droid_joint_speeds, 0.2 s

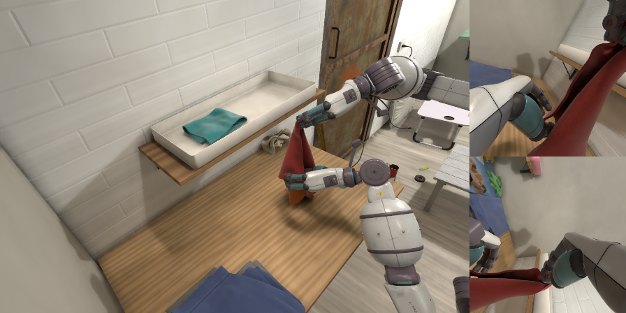R joints 111 50 -61 119 51 -49 -12, 794 -75 415, 83 0 -55, 20 93 30, 0, tips 20 50 154, 30 62 155, 7 62 154. L joints 69 11 -45 114 -21 -88 117, 811 -53 205, 75 -46 -47, -56 -82 -9, 26, tips 22 -36 153, 30 -83 155, 6 -81 154. Torso joints 373. Base. Camera 689 638 844, 36 -71 -61, -92 -37 -11

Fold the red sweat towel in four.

[0.00, 0.00, 0.00, 0.00, 0.00, 0.00, 0.00, 1.00, 0.000, 0.000, 0.000, 0.000, 0.000, 0.000, 0.000, 0.000, 0.000, 0.00, -0.01, -0.01, 0.00, -0.01, -0.01, 0.00, 0.84, 0.000, 0.000, 0.000, 0.000, 0.017, 0.000, 0.000, 0.018, 0.000, 0.000, 0.000, 0.000, 0.00]
